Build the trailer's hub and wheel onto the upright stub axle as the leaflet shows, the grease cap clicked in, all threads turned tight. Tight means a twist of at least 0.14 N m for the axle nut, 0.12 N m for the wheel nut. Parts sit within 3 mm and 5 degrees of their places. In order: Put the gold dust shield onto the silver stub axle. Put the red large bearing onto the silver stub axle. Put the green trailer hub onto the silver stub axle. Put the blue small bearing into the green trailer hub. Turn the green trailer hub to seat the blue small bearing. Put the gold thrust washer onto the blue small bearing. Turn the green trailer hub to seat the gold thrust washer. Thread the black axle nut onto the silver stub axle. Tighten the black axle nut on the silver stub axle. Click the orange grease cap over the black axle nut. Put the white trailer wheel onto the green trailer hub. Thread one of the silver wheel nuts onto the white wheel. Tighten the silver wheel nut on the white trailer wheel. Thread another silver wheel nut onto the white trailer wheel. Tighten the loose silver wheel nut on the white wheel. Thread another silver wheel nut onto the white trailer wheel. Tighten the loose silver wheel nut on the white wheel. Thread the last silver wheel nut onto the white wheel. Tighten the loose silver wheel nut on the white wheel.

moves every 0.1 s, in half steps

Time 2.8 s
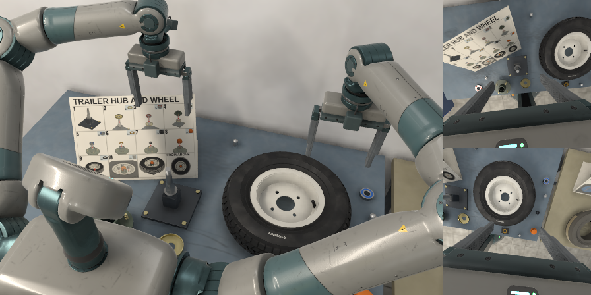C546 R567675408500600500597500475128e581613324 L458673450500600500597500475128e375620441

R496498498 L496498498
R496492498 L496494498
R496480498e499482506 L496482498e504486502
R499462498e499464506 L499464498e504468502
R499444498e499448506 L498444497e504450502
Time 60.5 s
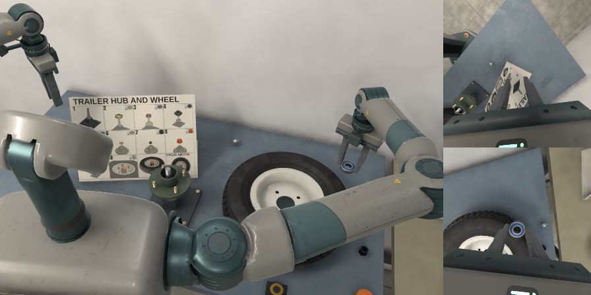C546 R595733453501600501577500437046e598653368 L368696486500600499438501579037e311631423

R364438489
R362446489
R357452489e487476532
R356456488e483474540
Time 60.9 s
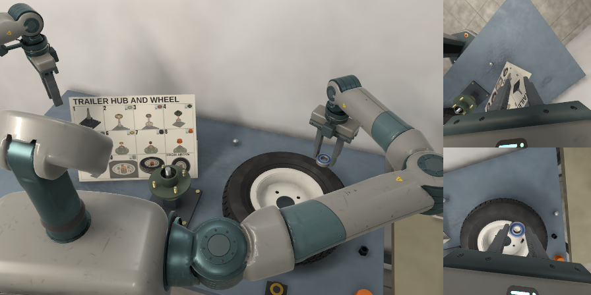C546 R574724452501600501577500437046e597650369 L368696486500600499438501579037e311631423

R354460489e479472548
R356464488e473474558
R355468486e470474563
R355470486e464474569
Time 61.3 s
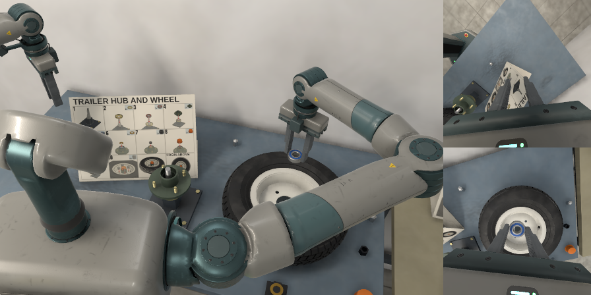C546 R554719451501600501577500437046e594645377 L368696486500600499438501579037e311631423

R353474487e457474577
R353476487e451474582
R353480487e447470582
R353482487
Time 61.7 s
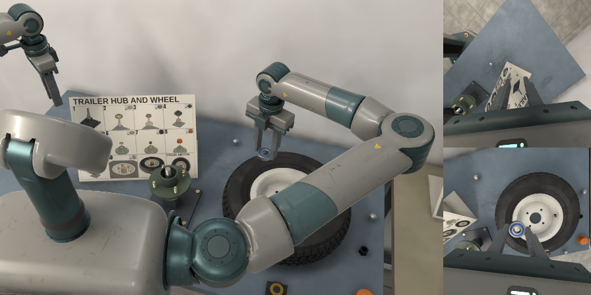C546 R530715449501600500577500437046e587641389 L368696486500600499438501579037e311630423

R355486486
R355488486
R355492486e415478593
R353496487e409478593
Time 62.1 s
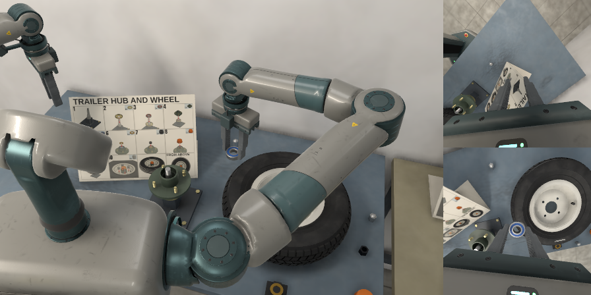C546 R504713447500600500577500437046e576636403 L368696486500600499438501579037e311630423

R353500487e401480591
R356504488e391482589
R356508488
R359514488
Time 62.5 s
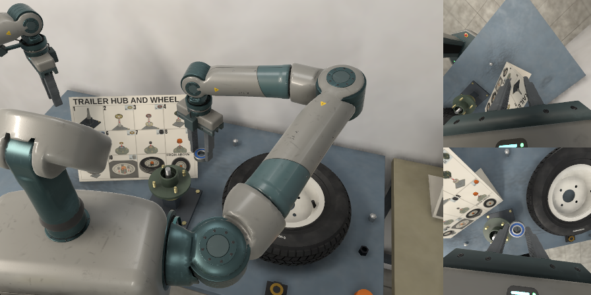C546 R480714446501600500577500437046e559633418 L368697486500600499438501579037e311630423

R365522486
R377532489
R410538490
R445540494e446522531
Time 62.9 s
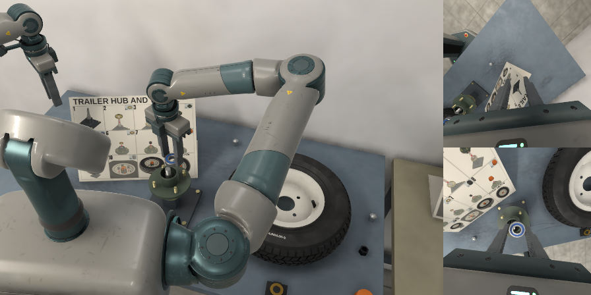C546 R459718444501600500577500437046e541635429 L368697486500600499438501579037e311630423

R478528494
hold
hold
R502498499500500500500
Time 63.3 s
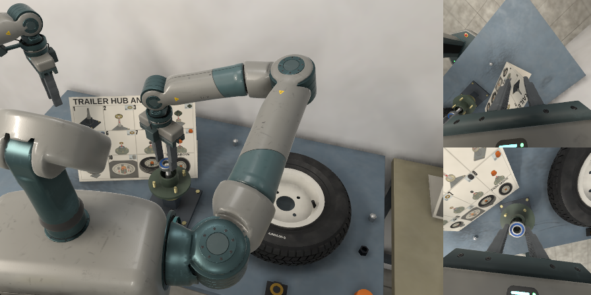C546 R456722444500600500577500437046e538636431 L368696486500600499438501579037e311630423

hold
hold
R502512499
R503526498
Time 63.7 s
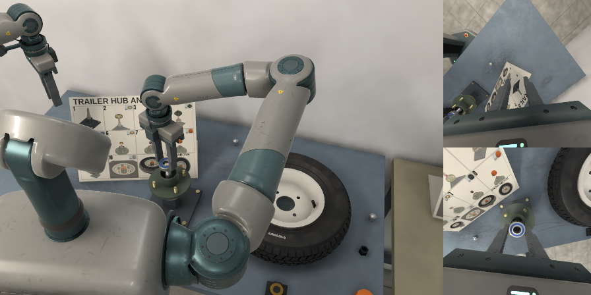C546 R456722444500600500577500437046e538636431 L368697486500600499438501579037e311630423

R503538498
R503542498
R502538496
R502532496
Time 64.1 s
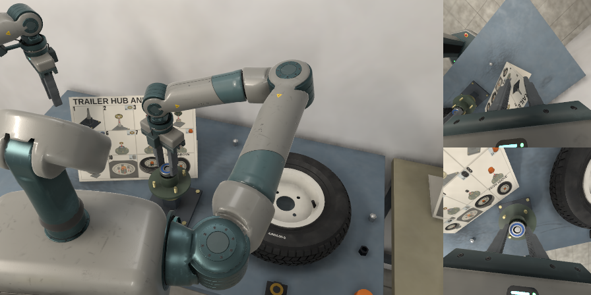C546 R456729444500600500577500437046e538641432 L368697486500600499438501579037e311631423

hold
R500510497
hold
hold
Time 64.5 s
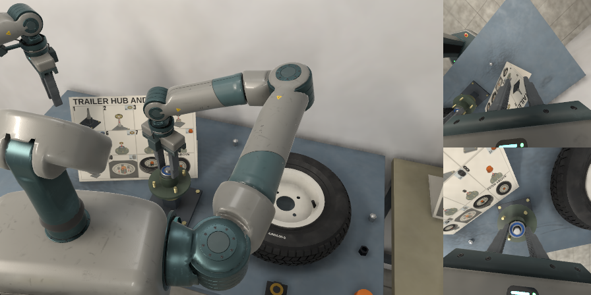C546 R457731444500600500577500437046e538642432 L368696486500600499438501579037e311630423

hold
hold
R498500497501500502518
hold
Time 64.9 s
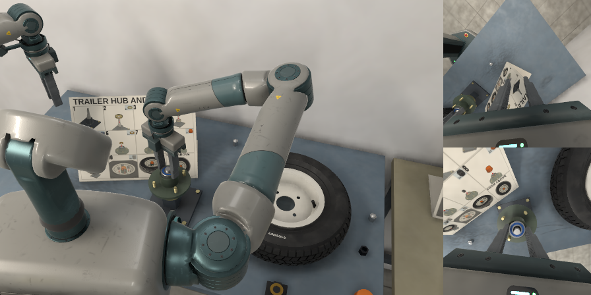C546 R457732444501600500577500437053e537642432 L368696486500600499438501579037e311631423

hold
hold
hold
hold
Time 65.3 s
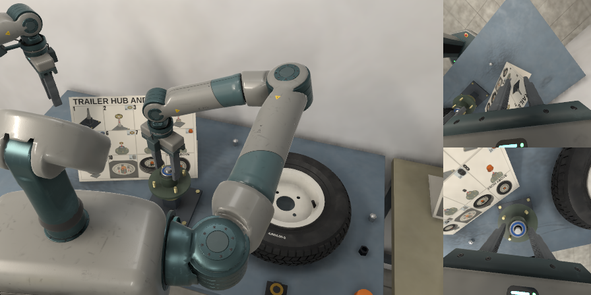C546 R456732444500600501577500437064e537642432 L368697486500600499438501579037e311630423

hold
hold
R505500496
R508500497
hold
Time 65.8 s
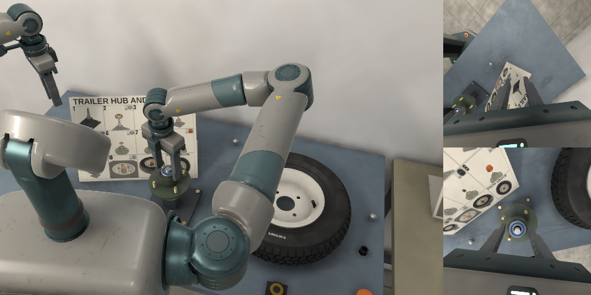C546 R456732444500600501577500437064e538643432 L368697486500600499438501579037e311630423

hold
hold
R500498497
hold
R500496497500500500496
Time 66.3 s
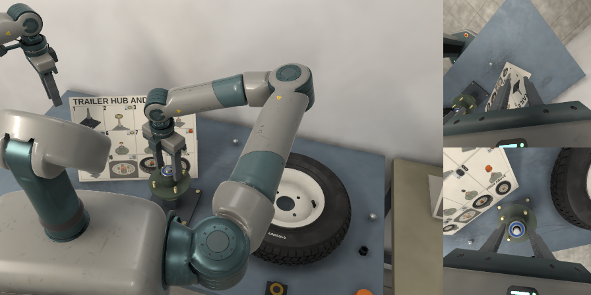C546 R457732444500600501577500437064e538643432 L368697486500600499438501579037e311630423

R500488497
R500482497
R500482497
hold
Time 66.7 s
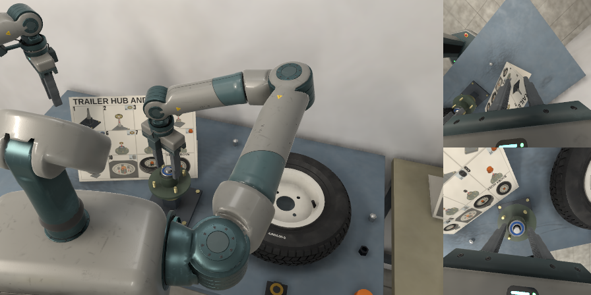C546 R457730444500600501577500437060e538641432 L368696486500600499438501579037e311630423

hold
hold
R503498498500500500460
R503500498500500500460
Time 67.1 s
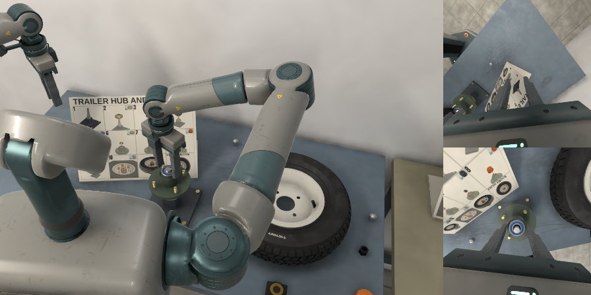C546 R457730444500600501577500437043e538641432 L368697486500600499438501579037e311630423

R502500499500500500460
hold
R500500497
R502504496
R502508496
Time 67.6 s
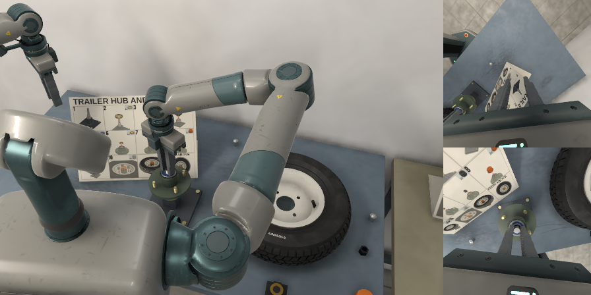C546 R457730444500600500577500437018e538641432 L368697486500600499438501579037e311630423

R502514499
R502514499
R502516499
R502516499
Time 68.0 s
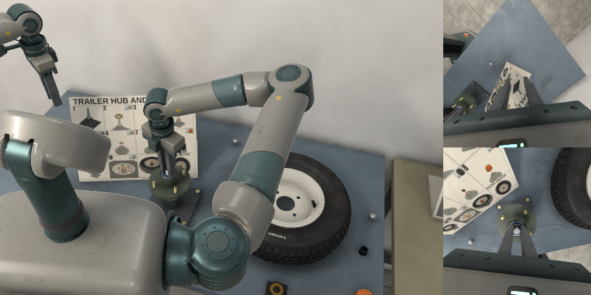C546 R457732444500600500577500437018e538643432 L368696486500600499438501579037e311630423

hold
hold
hold
R502480496e500484497
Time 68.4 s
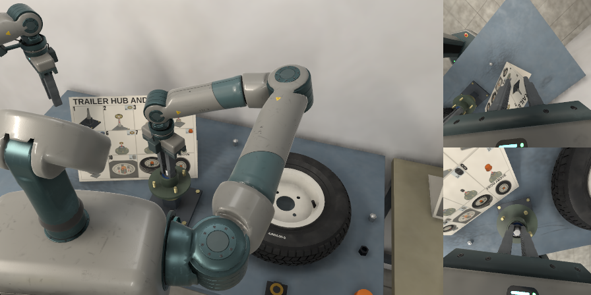C546 R457733444500600501577500437019e538644432 L368697486500600499438501579037e311631423

R505456496500494500514
R511424494500466500500
R522398489500432500529
R546390478500400500500
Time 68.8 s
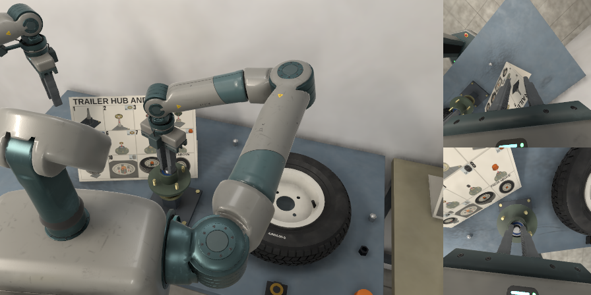C546 R457727444500600500586500449020e540639431 L367697486500600499438501579037e310631423

R566404468502386499538e566460458
R576440465502394499500e569478458
R577468463501414494500
R548488477499444496500
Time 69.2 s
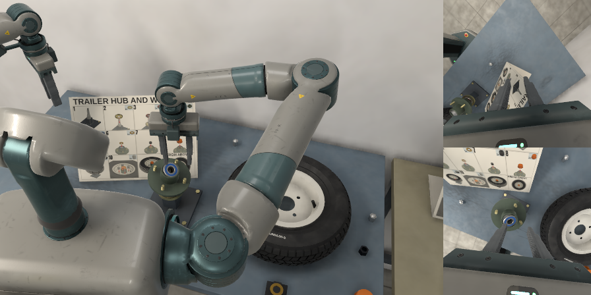C546 R467715439499600501600501506058e551634424 L368696486500600499438501579037e311630423

R522502489498472497500
L495504504500498500500
hold
hold
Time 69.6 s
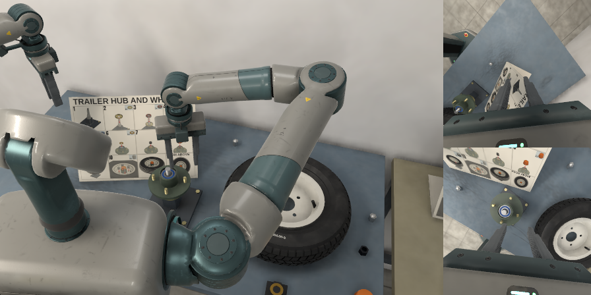C546 R470715438500600500598500518058e553635423 L368697486500600499438501578037e311630423

hold
hold
hold
R500498497
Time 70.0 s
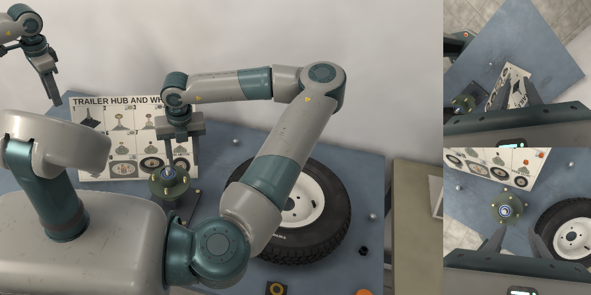C546 R470715438500600500598500518058e553635423 L368696486500600499438500578037e311630423

R500498497
hold
hold
hold
B498502492
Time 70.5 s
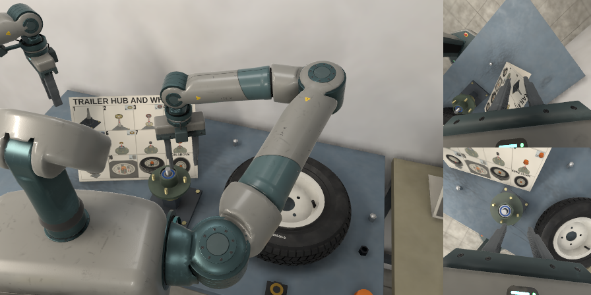C546 R470715438500600500598500518058e553635423 L368697486500600499438500578037e311630423

B495506477
B492511460
B489515447
B487517437
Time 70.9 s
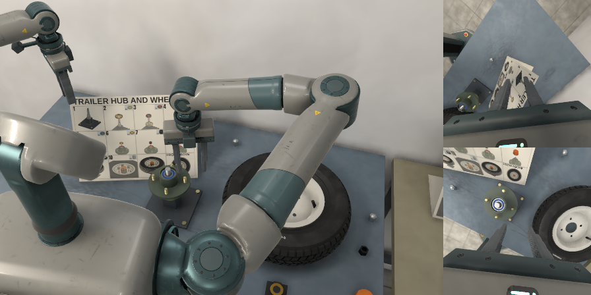C546 R478715431500600500600500508058e558635408 L381697489500600499446501584037e317630432

B486519430
B486520427
B486519429
B488517436
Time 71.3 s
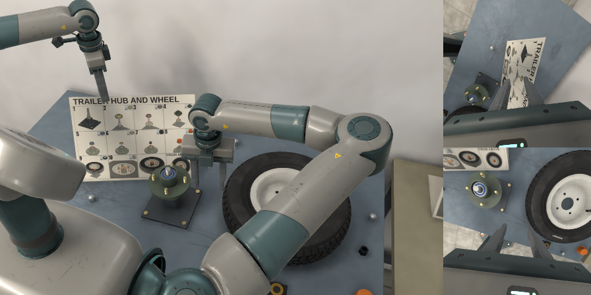C546 R490715415500600500599500487058e565635376 L408696492500600499464500593037e334630449

B490514447
B492511461
B495506477
hold
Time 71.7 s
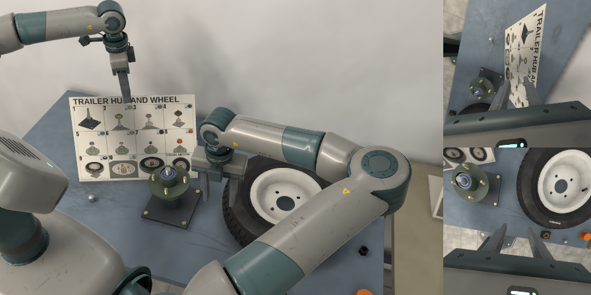C546 R496715405500600500597500476058e565635357 L423696491499600499475500597037e345630457

hold
hold
hold
hold
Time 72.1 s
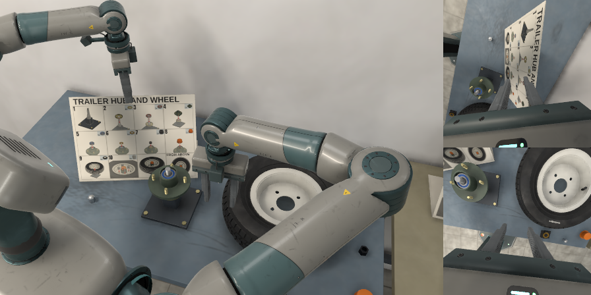C546 R497715405500600500597500475058e565635357 L424697491500600499476500597037e345630458

R514502482
R533510468
R561528444
R580544427
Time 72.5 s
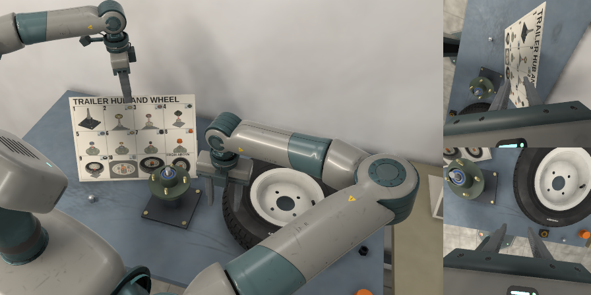C546 R501717401500600500597500475058e569637352 L423697491500600499476501597037e345630457

R592558416e560544390 L502498496
R594566412
R591570415
R588576417
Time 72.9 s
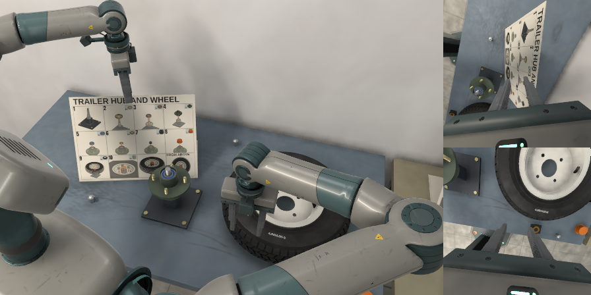C546 R516727388500600500597500475058e579645332 L424697491500600499476500597037e345630457

R586582418
R584590422e527554385
R579596426
R571600434
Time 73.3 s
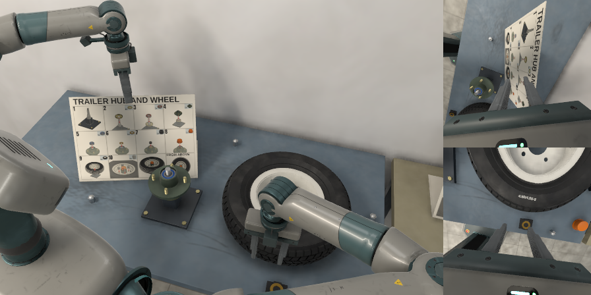C546 R530741375499600500597501475058e584654313 L424697491500600499476500597037e345631457

R555598446
R537592462
R520580480
R508566491
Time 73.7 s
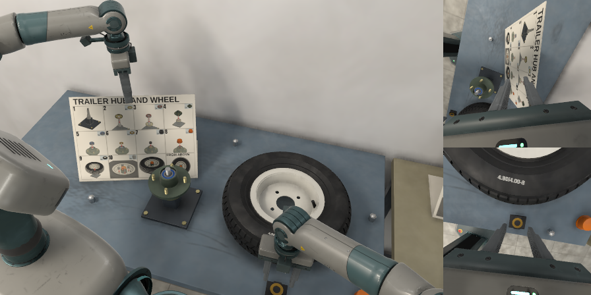C546 R537757368500600500597500475058e585662303 L424696491500600500476500597037e345631457

R500542497
R499520498
hold
hold
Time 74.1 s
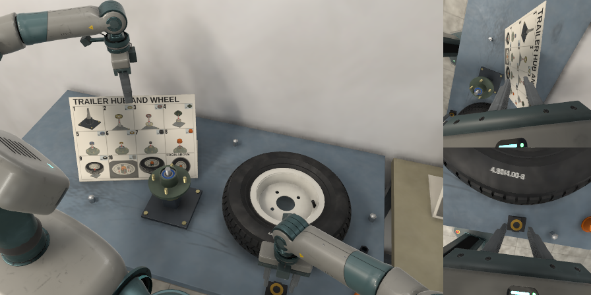C546 R538763368500600500597500475058e584665304 L424697491500600499476500597037e345631458

hold
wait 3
R497498502
hold
hold
